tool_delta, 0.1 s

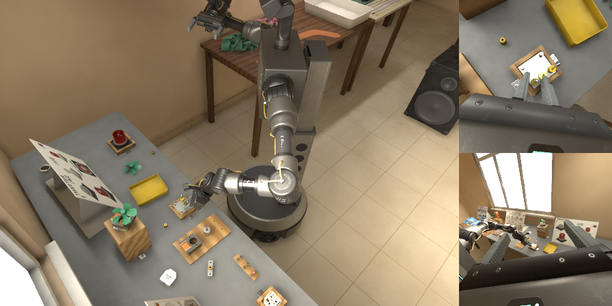R -107 646 1308, -29 7 -96, -95 -14 27, 110. L -168 1167 770, -57 82 6, 11 0 99, 24. Base. Camera 1216, 1 73 68, 100 -1 0

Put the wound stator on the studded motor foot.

R500500500 L507500490
